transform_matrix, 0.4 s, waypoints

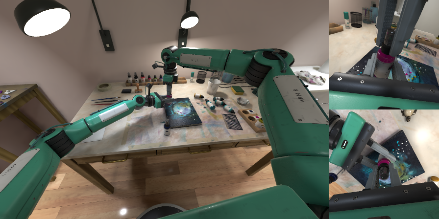R 695 -157 139, 0 0 -100, 89 -47 0, 22. L 697 -165 91, 27 -95 -17, -96 -28 1, 32. Base. Camera 139 -17 497, 74 -15 -66, -20 -98 0
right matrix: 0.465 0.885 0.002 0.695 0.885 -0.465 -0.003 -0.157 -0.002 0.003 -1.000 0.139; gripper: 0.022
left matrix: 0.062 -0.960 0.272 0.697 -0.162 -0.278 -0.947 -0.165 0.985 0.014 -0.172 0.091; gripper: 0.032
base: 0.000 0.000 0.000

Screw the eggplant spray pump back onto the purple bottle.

right matrix: 0.465 0.885 0.001 0.695 0.885 -0.465 -0.003 -0.157 -0.002 0.002 -1.000 0.139; gripper: 0.000
left matrix: 0.066 -0.960 0.272 0.697 -0.159 -0.279 -0.947 -0.166 0.985 0.019 -0.171 0.092; gripper: 0.022
